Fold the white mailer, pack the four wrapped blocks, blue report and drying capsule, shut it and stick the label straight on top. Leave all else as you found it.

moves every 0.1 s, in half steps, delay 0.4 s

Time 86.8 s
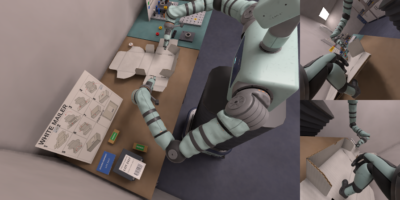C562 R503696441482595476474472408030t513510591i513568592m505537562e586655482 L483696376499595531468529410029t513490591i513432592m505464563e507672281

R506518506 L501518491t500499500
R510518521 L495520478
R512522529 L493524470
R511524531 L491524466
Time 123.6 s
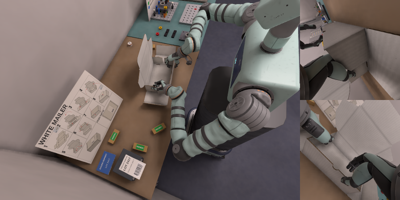C562 R513695408499600500402499519037t513515604i518564605m504564605e567655473 L481711378410543508488494401000t512464604i514455605m505462553e516683279

R487494532495464508500i500504499
R487496532495464508500
R487496532494464510500
R487494532494464510500
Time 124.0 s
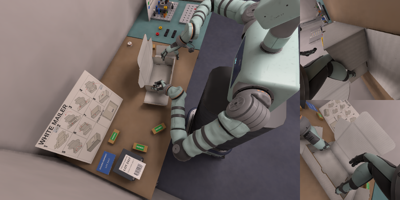C562 R509687415493600495401492490081t513491604i518587605m504588606e578650481 L481711378410543508488494401000t512464604i514455605m505462553e516683279

R487494532496464510500i500503499
R486494534495464511500
R486494534494464510500
R485494531495464508500
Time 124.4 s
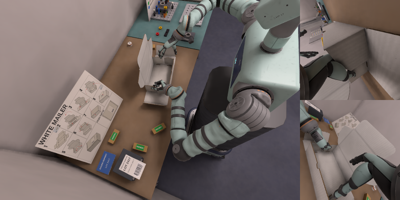C562 R506686421489599488408485464081t513490603i518586605m504590605e587647485 L481711378410543508488494401000t512464604i514455605m505462553e516683279

R485496531496464510500
R485496531495464511500
R485494531494464510500
R487496532494464510500
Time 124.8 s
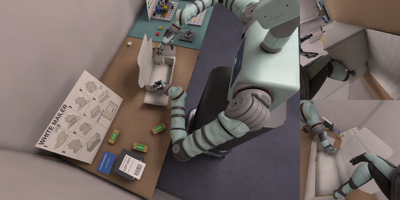C562 R503685427486597481421478444081t513490603i518589604m504590605e590645486 L481711378410543508488494401000t512464604i514455605m505462553e516683279

R488498530494464510500
R488502530491466511500
R488506530487470513500
R493518526481476514500e476544475
